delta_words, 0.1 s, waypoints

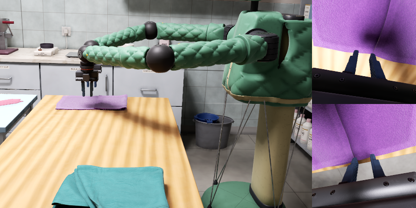R -345 496 2030, 1 100 0, -100 1 -5, 31. L -333 497 1832, 1 100 1, 100 -1 4, 28. Base. Camera 1375, 1 28 96, 100 -4 0

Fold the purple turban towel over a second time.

R left 75 up 42 tipaway 0 L left 73 up 42 near 13 tipaway 0 open 5 B500499499
